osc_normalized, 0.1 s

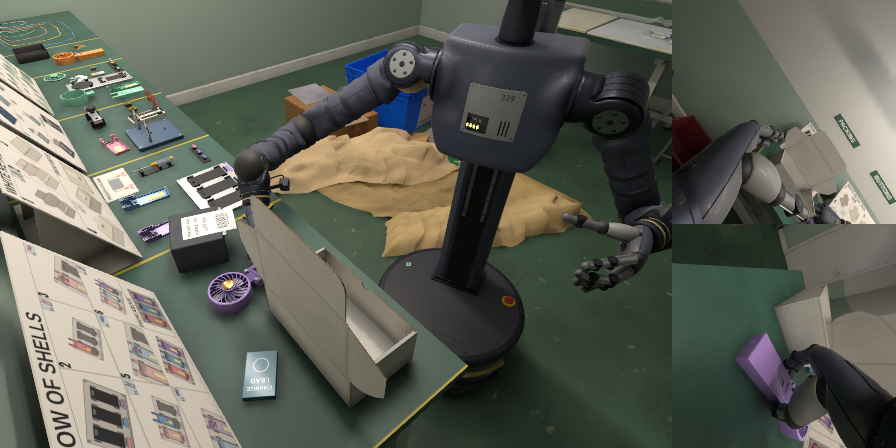R 598 -325 18, 53 -12 -84, 22 98 0, 39, tips 16 23 124, 23 77 125, 6 77 125, -10 40 59, -21 40 53. L 428 221 204, 34 -94 9, -94 -34 4, 96, tips 15 12 123, 21 -106 124, 4 -106 125, -13 -107 122, -28 -104 102. Base. Camera 1034 118 670, -65 -38 -66, -49 87 -2

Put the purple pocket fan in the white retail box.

[-0.002, -0.001, 0.008, 0.000, 0.000, 0.000, 0.50, 0.000, 0.000, 0.000, 0.000, 0.000, 0.000, 0.000, 0.000, 0.000, 0.000, 0.000, 0.000, 0.000, 0.000, 0.000, 0.000, 0.000, 0.000, 0.000, 0.000, 0.000, -1.00, 0.000, 0.000, 0.000, 0.000, 0.000, 0.000, 0.000, 0.000, 0.000, 0.000, 0.000, 0.000, 0.000, 0.000, 0.000, 0.000, 0.000, 0.000]
